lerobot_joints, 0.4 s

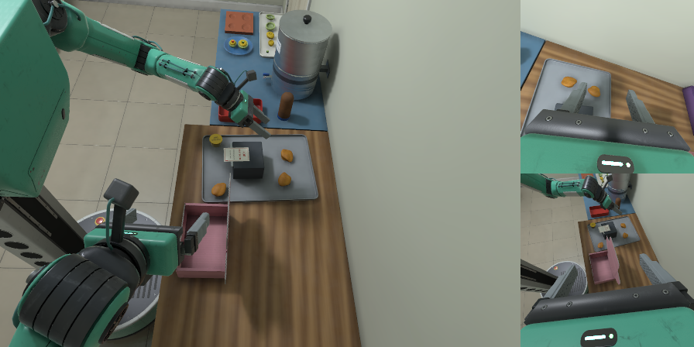R joints 46 63 -10 127 -66 85 -29, 441 -247 560, 21 72 -66, 98 -12 18, 110. L joints 25 37 -34 117 19 -67 52, 637 203 269, 77 -17 -61, -2 -97 25, 70. Torso joints 763. Base. Camera 540 -466 1043, 8 54 -84, 100 -1 9
{"right_j1.pos": 46.2, "right_j2.pos": 63.4, "right_j3.pos": -10.5, "right_j4.pos": 126.9, "right_j5.pos": -66.3, "right_j6.pos": 84.7, "right_j7.pos": -28.9, "right_grip.pos": 100, "left_j1.pos": 24.7, "left_j2.pos": 36.9, "left_j3.pos": -33.9, "left_j4.pos": 117.2, "left_j5.pos": 19.1, "left_j6.pos": -67.0, "left_j7.pos": 52.1, "left_grip.pos": 64, "t1.pos": 763.0, "forward.pos": 0.0, "left.pos": 0.0, "turn_left.pos": 0.0}

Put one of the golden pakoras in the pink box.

{"right_j1.pos": 46.1, "right_j2.pos": 63.4, "right_j3.pos": -10.4, "right_j4.pos": 126.9, "right_j5.pos": -66.2, "right_j6.pos": 84.7, "right_j7.pos": -28.9, "right_grip.pos": 100, "left_j1.pos": 35.9, "left_j2.pos": 37.9, "left_j3.pos": -45.9, "left_j4.pos": 107.6, "left_j5.pos": 22.5, "left_j6.pos": -70.0, "left_j7.pos": 29.7, "left_grip.pos": 63, "t1.pos": 763.0, "forward.pos": -0.1, "left.pos": 0.1, "turn_left.pos": 0.0}
